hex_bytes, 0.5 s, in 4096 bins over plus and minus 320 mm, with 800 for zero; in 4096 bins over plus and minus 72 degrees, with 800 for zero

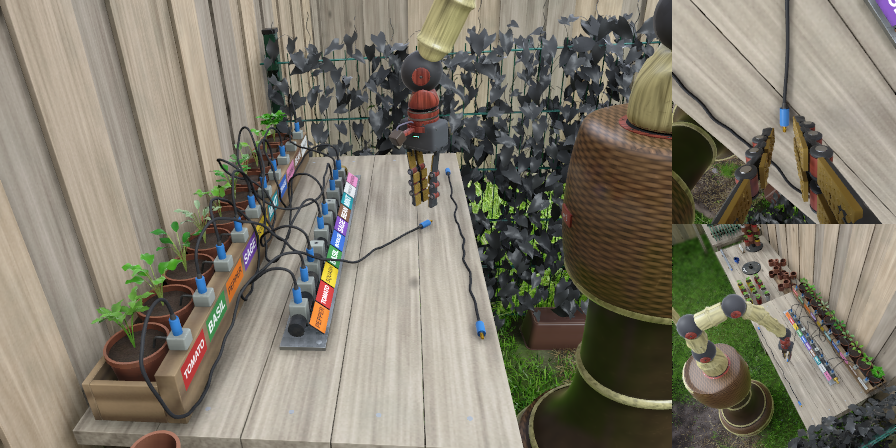R 165 503 1096, 4 100 4, -68 0 73, 22. Base. Camera 579, -3 45 89, 100 7 0

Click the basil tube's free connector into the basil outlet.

7E68018378107FB86FD55800800800
